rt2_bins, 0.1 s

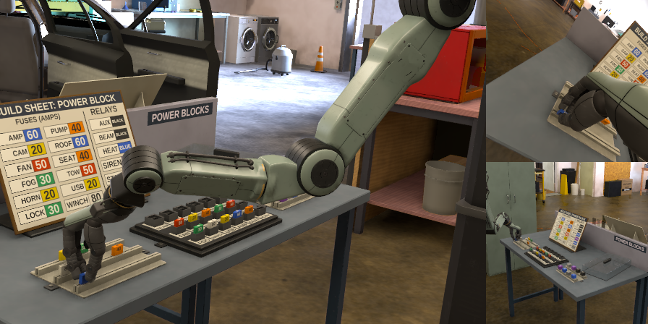R 520 495 37, 0 1 -100, 100 2 0, 6, tips 20 41 149, 32 66 151, 8 67 150, -13 49 80. Base. Camera -454 1342 613, 57 -78 -25, -80 -60 8

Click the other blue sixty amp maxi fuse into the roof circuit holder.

0 128 128 128 128 128 128 255 129 134 127 127 126 127 128 130 127 128 128 128 128 128 128
